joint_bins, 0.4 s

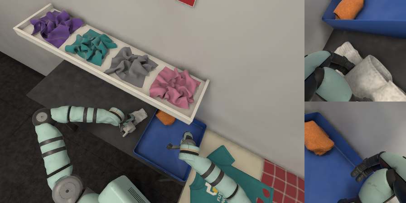R joints 124 67 -81 116 105 -95 108, 561 -113 952, 0 0 -100, 100 0 0, 43, tips 12 11 105, 17 67 105, 3 67 105. L joints 109 83 -85 121 102 -71 63, 531 202 844, -17 8 -98, -90 39 18, 45, tips 12 -10 104, 18 -68 105, 4 -69 105. Torso joints 101. Base. Camera 267 23 1776, 45 11 -89, 46 -88 12

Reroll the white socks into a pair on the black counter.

128 128 128 128 128 128 128 136 128 128 128 128 128 128 128 128 128 110 150 134 158 77 160 142 183 128 131 128 128 124 128 128 125 128 128 128 128 128
